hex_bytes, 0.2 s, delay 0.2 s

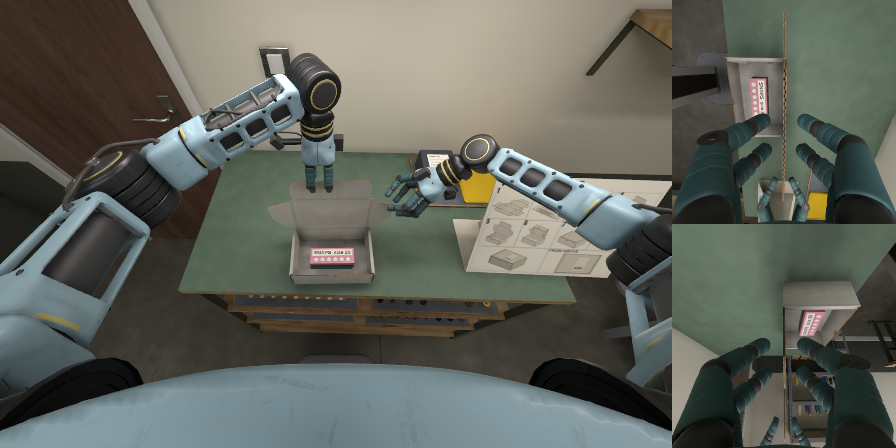R 155 526 390, -67 74 -1, 2 0 -100, 27, tips 18 -22 131, 19 22 131, -19 22 131, -19 -22 131. L -35 434 387, 0 100 0, -2 0 100, 27, tips 18 22 131, 19 -22 131, -19 -21 131, -19 22 131. Base. Head 0 58. Camera 1573, 0 85 53, 100 0 0

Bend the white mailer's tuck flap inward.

7FF7FA83E800800800DB28008278008007DE8008007DF80080081B80080179A81E5E98087FFE5A8007CD80080082C8008008238008007DD800800800800800800
